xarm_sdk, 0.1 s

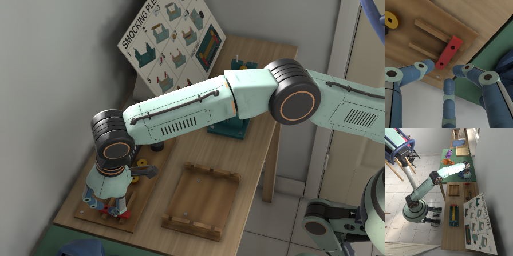R 603 341 63, 21 0 -98, 0 100 0, 27, tips 0 -34 147, 13 8 147, -13 8 147. Base. Camera 171 927 1051, 24 -64 -73, -95 -31 -4
arm.set_servo_cartesian([603.4, 341.4, 62.9, -179.9, 12.0, -179.8])
arm.set_gripper_position(160)
arm.move_thumb(0.0, -33.5, 146.7)
arm.move_index(13.2, 7.6, 146.9)
arm.move_middle(-13.3, 7.9, 146.6)
base.move(0.0, 0.0, 0.0)

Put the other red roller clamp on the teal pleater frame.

arm.set_servo_cartesian([603.4, 341.3, 58.9, -180.0, 12.1, -179.8])
arm.move_thumb(0.0, -34.0, 146.5)
arm.move_index(13.3, 6.8, 146.3)
arm.move_middle(-13.5, 8.3, 146.9)
base.move(-0.2, 0.0, 0.0)
